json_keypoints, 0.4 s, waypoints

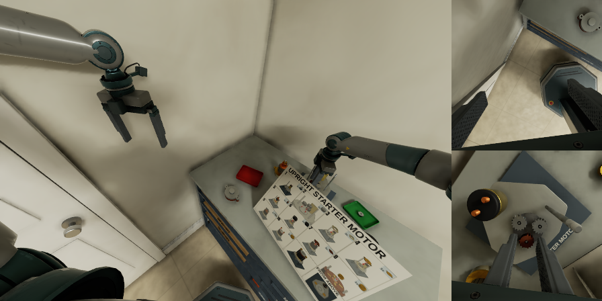R 697 -329 963, -1 0 -100, -100 10 1, 31. L 469 371 1289, 0 0 -100, 0 -100 0, 128. Base. Camera 138 18 1611, 72 16 -68, 21 -98 0
{"right": {"points": [698.0, -329.3, 1083.5, 722.4, -331.8, 963.3, 672.0, -326.9, 963.6]}, "left": {"points": [469.2, 371.6, 1409.4, 469.0, 297.4, 1289.5, 469.0, 445.4, 1289.3]}, "base": [0.0, 0.0, 0.000]}

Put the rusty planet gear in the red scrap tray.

{"right": {"points": [697.9, -329.2, 1072.2, 722.7, -331.7, 952.1, 672.3, -326.8, 952.3]}, "left": {"points": [469.0, 371.5, 1409.7, 468.9, 297.3, 1289.8, 468.9, 445.3, 1289.6]}}
